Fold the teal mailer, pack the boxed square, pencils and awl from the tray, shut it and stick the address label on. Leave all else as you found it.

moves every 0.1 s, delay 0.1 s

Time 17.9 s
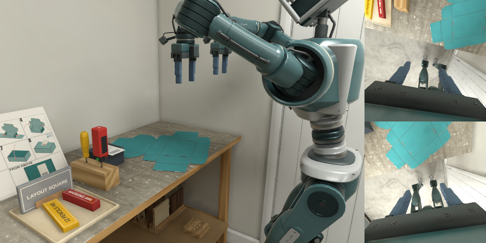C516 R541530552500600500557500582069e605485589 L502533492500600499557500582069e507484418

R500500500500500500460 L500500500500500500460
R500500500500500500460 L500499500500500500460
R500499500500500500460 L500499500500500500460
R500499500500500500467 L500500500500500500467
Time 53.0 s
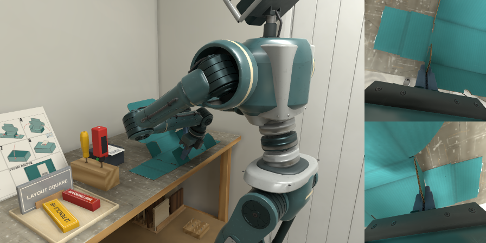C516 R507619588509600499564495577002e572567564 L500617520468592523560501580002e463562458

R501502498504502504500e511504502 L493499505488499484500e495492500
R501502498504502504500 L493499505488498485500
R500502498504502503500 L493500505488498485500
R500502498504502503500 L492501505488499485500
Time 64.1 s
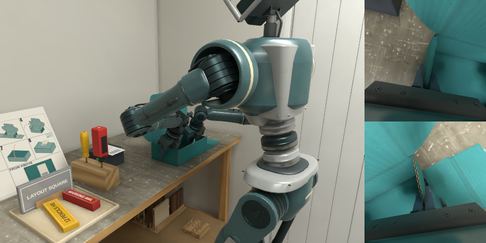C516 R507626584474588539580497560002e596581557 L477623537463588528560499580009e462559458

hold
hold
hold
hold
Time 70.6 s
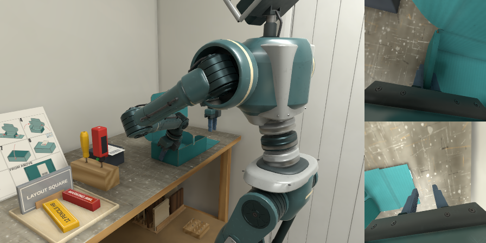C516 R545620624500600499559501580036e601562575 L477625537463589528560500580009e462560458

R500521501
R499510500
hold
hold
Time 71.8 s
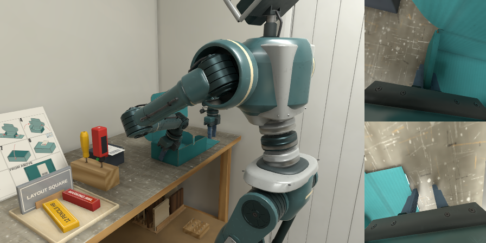C516 R544628623500600500560500580037e599564573 L477625537463589528560500580009e462560458

R500496499
R500492500
R499489500
R498488499
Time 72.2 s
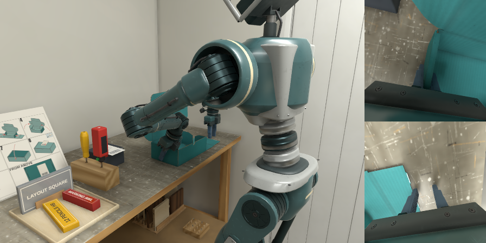C516 R544627622500600500560500580036e599564573 L477625537463589528560500580009e462560458

R498487498
R497486497
R496485495
R495484493
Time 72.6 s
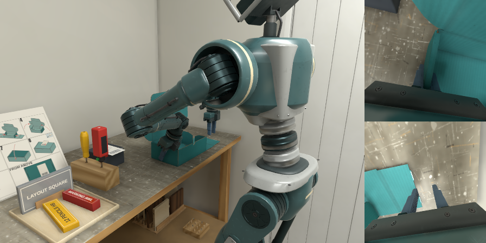C516 R543621621500600500560500580036e601563574 L477625537463589528560500580009e462560458

R493484491
R491484489
R489487486
R488491485
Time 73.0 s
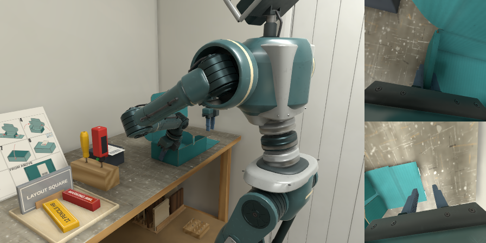C516 R540614617500600500560500580036e601562574 L477625537463589528560500580009e462560458

R487503484
R488513485
R489513485
R489505485
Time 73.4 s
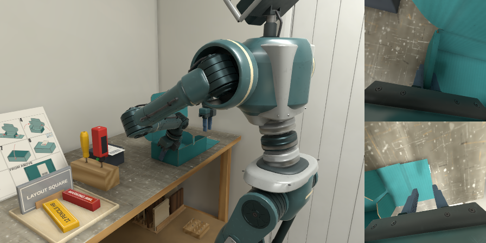C516 R535615611500600500560500580036e599564573 L477625537463589528560500580009e462560458

R488492485e497499501
R487481484
R486477482
R485481479
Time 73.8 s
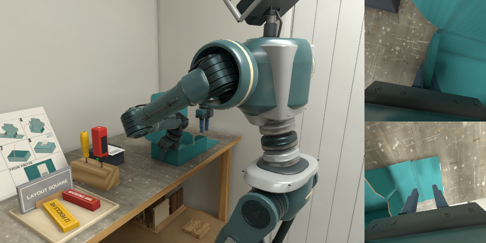C516 R530612604500600500560500580036e598565572 L477625537463589528560500580009e462560458

R482485478
R481490476500499500520
R480495475
R481499474
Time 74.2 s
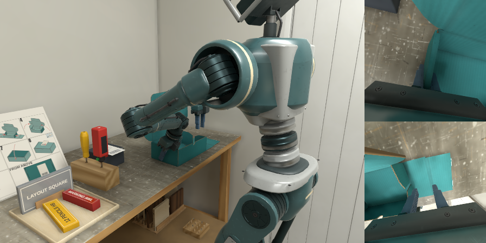C516 R523605595500600500560500580039e593565572 L477625537463589528560500580009e462560458

R481504475
R482509477500500500494
R488514487502500503500
R495518498504500507486
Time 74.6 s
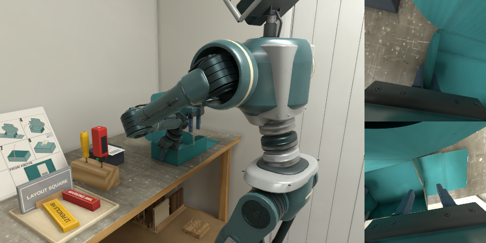C516 R515607584500600500560500580054e587568569 L477625537463589528560500580009e462560458

R499520505507501510500
R499520508510501513492
R497519508511500515500
R497518507512500515500
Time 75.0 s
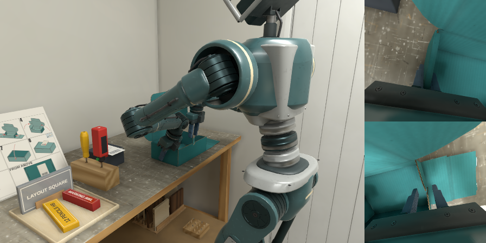C516 R514614585487599510560500580033e594572566 L477625537463589528560500580009e462560458

R495518506512500516500
R495517505511500515500
R497511504507500509500
hold
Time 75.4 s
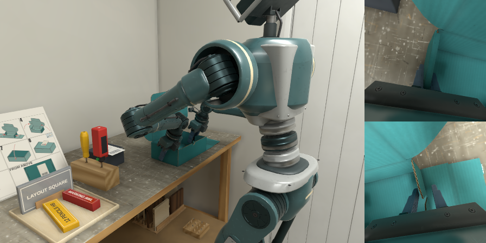C516 R512622587465590526560500580033e605577562 L477625537463589528560500580009e462560458

R500500500501500501500
R500501500500500500467
hold
hold
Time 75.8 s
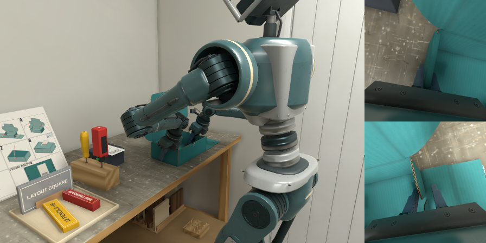C516 R512623588462588528560500580030e606577561 L477625537463589528560500580009e462560458

R500500500
hold
hold
R501500502500501500500
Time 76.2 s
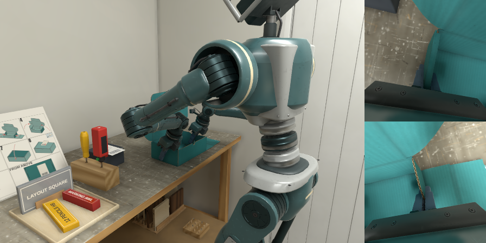C516 R511623587462588528559500581003e606577561 L477625538463589528560499580009e462560458

hold
hold
R501500502500501500517
R500499501
R499499499
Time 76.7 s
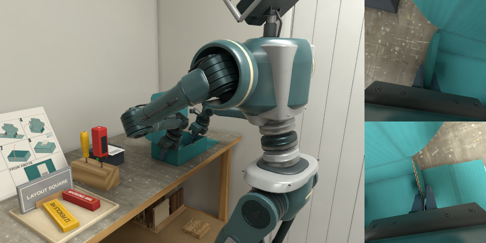C516 R511623587462588528559500581011e606577561 L477625538463589528560499580009e462560458

R498495498
R499477498
R501458501499500499516
R509456510497500496500
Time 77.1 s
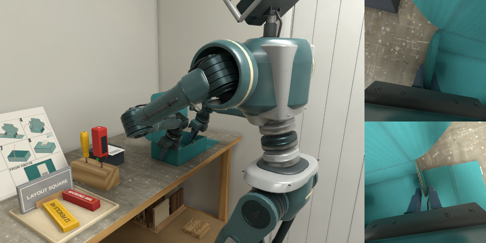C516 R511616587462588528560500580024e606577562 L477625537463589528560499580009e462560458

R519468519493500491500
R529483529489500485500
R536494535486500482500
R539500537486500482500
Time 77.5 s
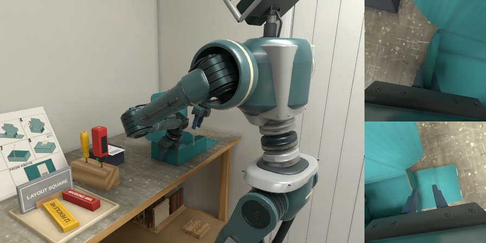C516 R520605596477596517560500580036e604569569 L477625537463589528560499580009e462560458

R539504538487500484500
R536512538491500488500
R532520537494500492500
R529528536
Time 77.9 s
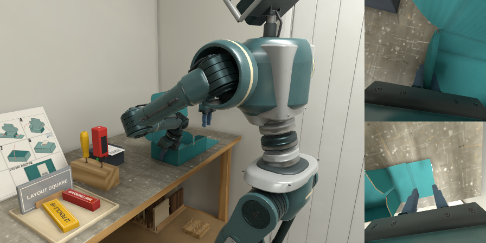C516 R536608612498600501560501580036e602562574 L477625537463589528560499580009e462560458

R526533534
R517537523
R508539512
R502532503
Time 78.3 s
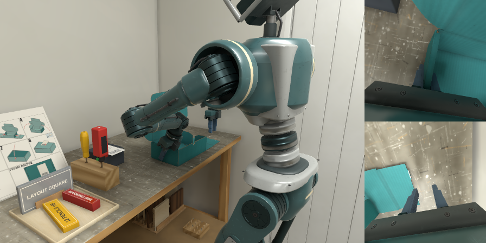C516 R545622624500600499560501580036e601562575 L477625537463589528560500580009e462560458

R500521500
R500510500
hold
hold
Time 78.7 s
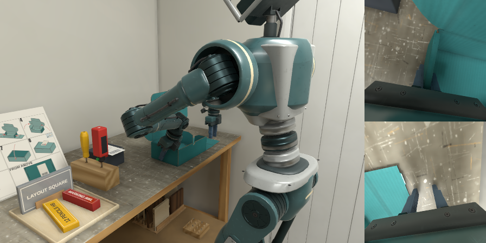C516 R545628624500600500560500580035e599564573 L477625537463589528559499580009e462560458

R497503498
R494501495500499500500
R491501492
R491501491
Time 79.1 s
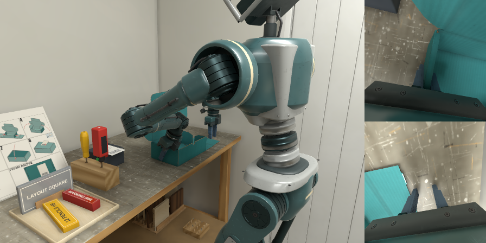C516 R544628623500600501560499580036e599564573 L477625537463589527559500580009e462560458

R495501494
hold
R498500498
hold
R498496498
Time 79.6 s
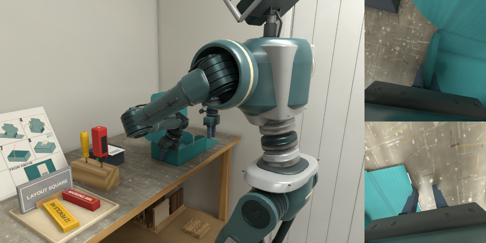C516 R543628622500600501559499580035e599565573 L477625537463589528559500580009e462560458

R498492498
R498489498
R498488497
R496486496
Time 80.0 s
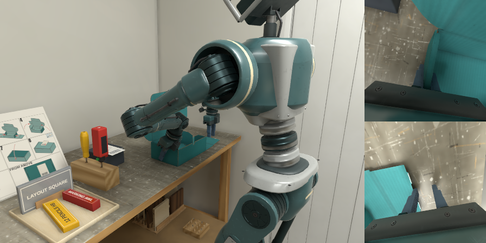C516 R543626621500600501559499580035e600564573 L477625537463589527559500580009e462560458

R496485495e503494504
R494484493
R493483491
R490483488
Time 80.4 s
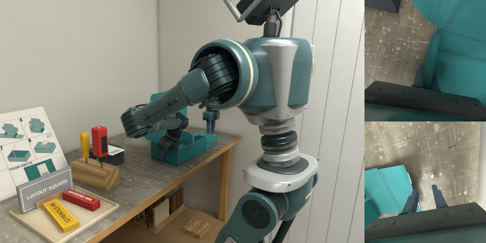C516 R542620620500600501560499580035e601562574 L476625537463589527559500580009e462560458

R488484486
R487487483
R486491482
R486503482
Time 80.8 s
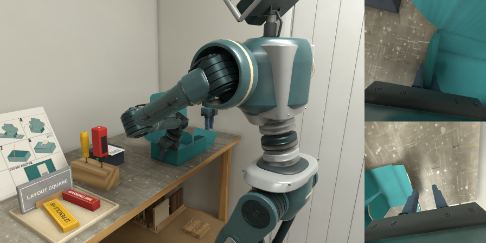C516 R538613615500600501559499580035e601561575 L476625537463589527559500581009e462560458

R486515481
R487515482
R488506484
R488493484
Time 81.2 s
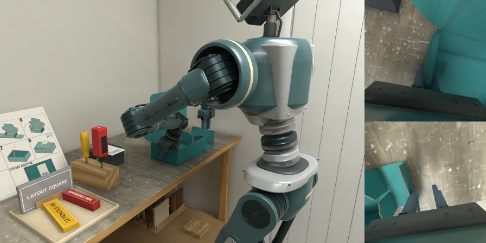C516 R533615608500600500559500580035e599564573 L476625537463589527559500581009e462560458

R488482483
R485478481
R483481479
R482485477499499500500
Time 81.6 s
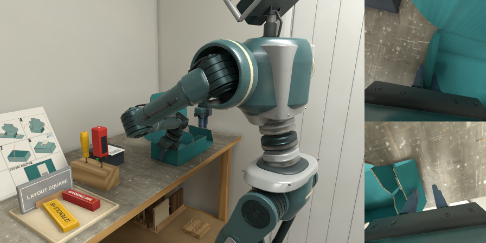C516 R528610601500600501560500580035e597564572 L476625537463589527559500580009e462560458

R481489475499499500521
R480494474
R480500474500500500500
R480505475
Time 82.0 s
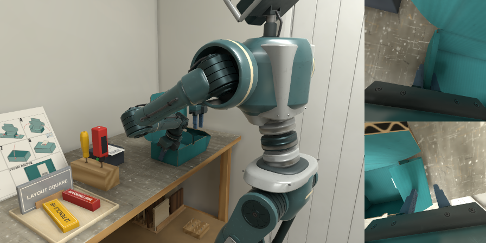C516 R520605591500600500559500581047e591565571 L476625537463589527559500581009e462560458

R482509477500500500494
R488514487502500503500
R495519498505500506485
R499522506508501510500
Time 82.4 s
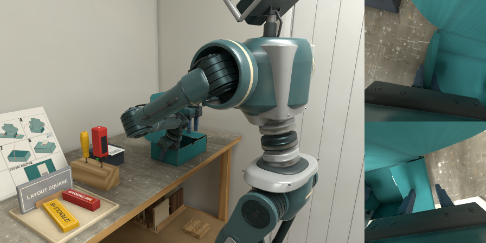C516 R513608582498600501559500581050e586569568 L476625537464589527559500581009e462560458

R500522509510501513493
R499520510511500515500
R499521511512501515500
R496520509512501516500
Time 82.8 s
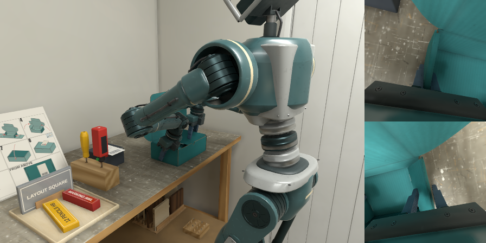C516 R512616584481597513559500581034e596573565 L477625537464589527559500581009e462560458

R496519507512501515500
R499513506508500509500
Re507500500
hold
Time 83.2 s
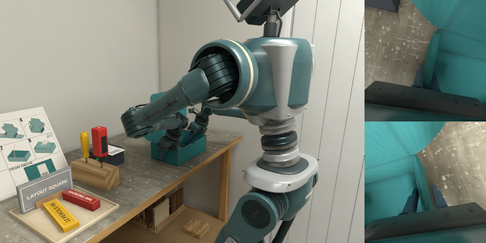C516 R510622585462589527559501581035e605577561 L477625537464589527559500581009e462560458

R502502504501501499465
hold
R502502504
hold
